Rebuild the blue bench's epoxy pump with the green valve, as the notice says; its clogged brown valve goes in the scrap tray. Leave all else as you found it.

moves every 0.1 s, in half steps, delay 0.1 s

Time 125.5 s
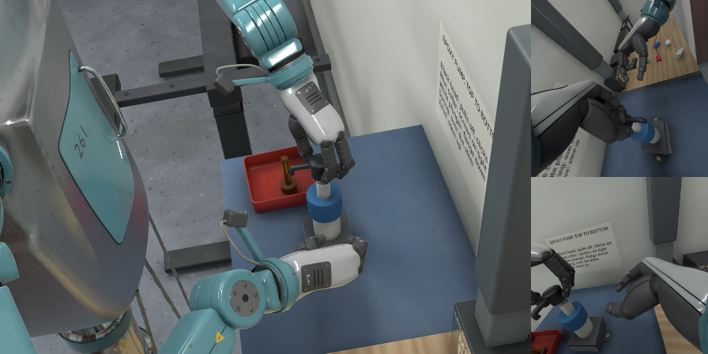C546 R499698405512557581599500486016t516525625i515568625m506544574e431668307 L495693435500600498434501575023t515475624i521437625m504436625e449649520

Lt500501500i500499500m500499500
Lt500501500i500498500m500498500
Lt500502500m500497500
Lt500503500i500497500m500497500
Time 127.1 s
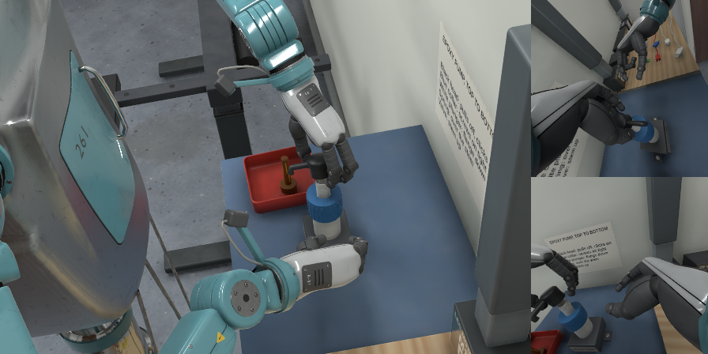C546 R499698405512557581599500486016t516525625i515568625m506544574e431668307 L496693435499600499434500575038t515480624i522427625m504427625e450649519

L501494499
hold
hold
hold
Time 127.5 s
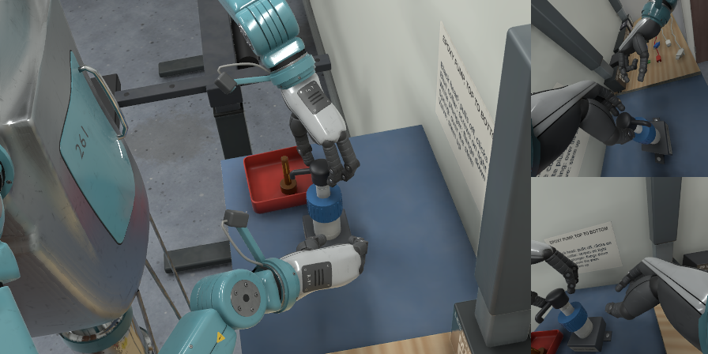C546 R499698405512557581599500486016t516525625i515568625m506544574e431668307 L496692435499600499434500575038t515480624i522427625m504427625e450648519

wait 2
L500488500e504488504
L497478500
L497474500501500499500
L496478502
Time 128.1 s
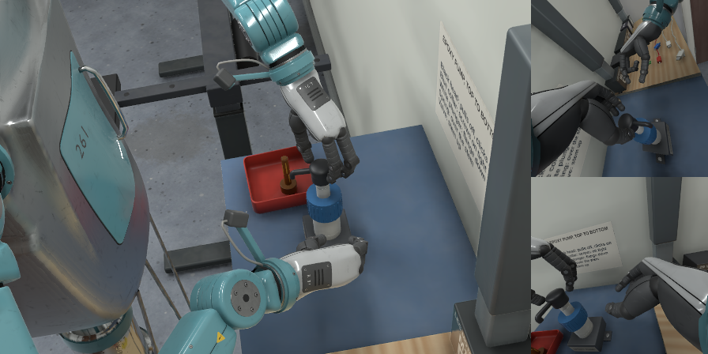C546 R499698405512557581599500486016t516525625i515568625m506544574e431668307 L495689435499600499434500575038t515480624i522427625m504427625e451646520

L497484500
hold
hold
hold
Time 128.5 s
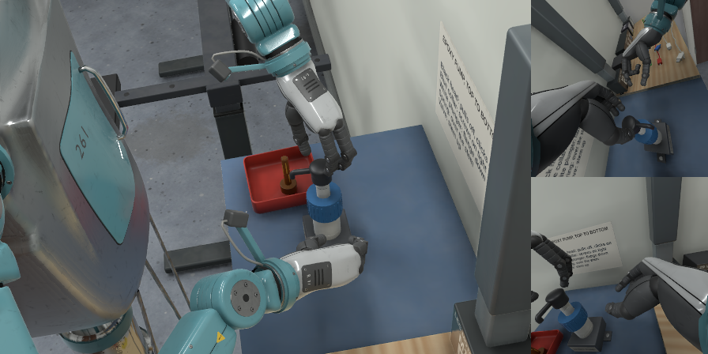C546 R499698405512557581599500486016t516525625i515568625m506544574e431668307 L495686435500600500434500575038t515480624i522427625m504427625e451645520

Lt500494500i499504500m500504500
hold
Lt500494500i500504500m500504500
Lt500495500i500504500m500504500
Lt500496500i500504500m500504500
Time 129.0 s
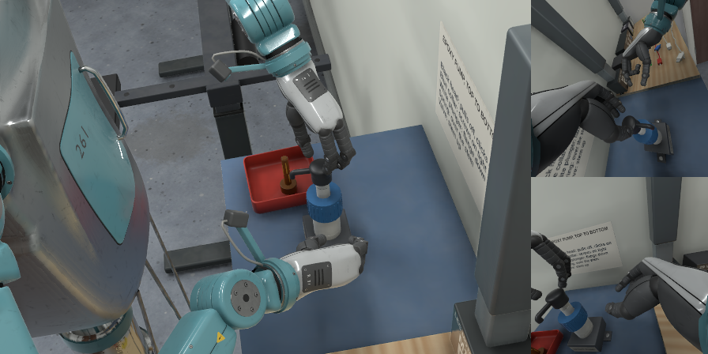C546 R499698405512557581599500486016t516525625i515568625m506544574e431668307 L495686435500600500434500575027t515474624i521432625m504431625e451645520

Lt500496500i500504500m500504500
Lt500496500i500504500m500504500
Lt500496500i500504500m500504500
Lt500496500i500504500m500504500
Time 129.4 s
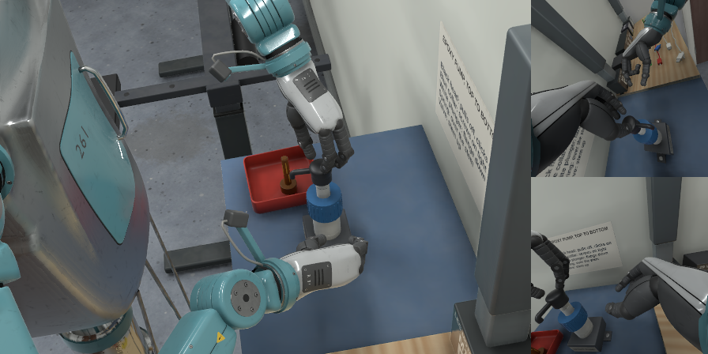C546 R499698405512557581599500486016t516525625i515568625m506544574e431668307 L495686435500600500434500575017t516469624i521437625m504437625e451645520

Lt499496500i500505500m500504500
Lt499496500i500505500m500504500
Lt500496500i500505500m500504500
Lt500497499i500502499m500501500
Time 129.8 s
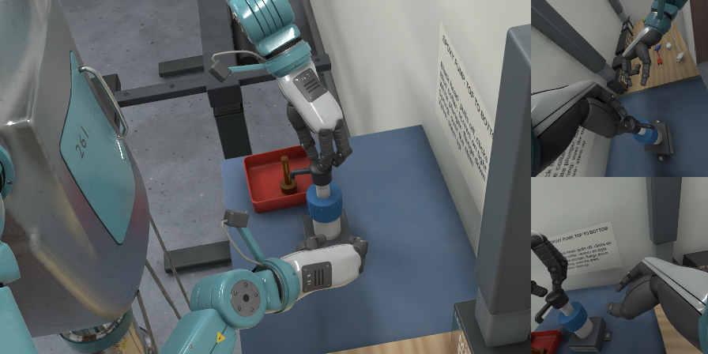C546 R499698405512557581599500486016t516525625i515568625m506544574e431668307 L495686435500600500434500575007t515464624i521442625m504441625e451645520

Lt501486495i499509497m500504498
Lt500498500i500501500m500501500
Lt501491497i500506498m500503499
Lt501491497i500507498m500503499
